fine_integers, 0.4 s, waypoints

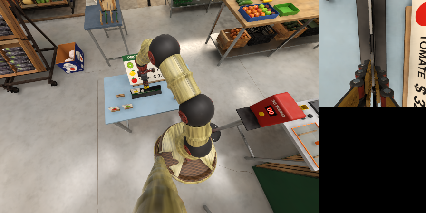R 620 222 165, -1 0 -100, 100 6 -1, 4. Camera 37 186 1012, 37 -6 -93, -16 -99 0
62023,22186,16516,-21527,-22854,120,406

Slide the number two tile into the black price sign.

62020,22144,15310,-21529,-22853,112,0
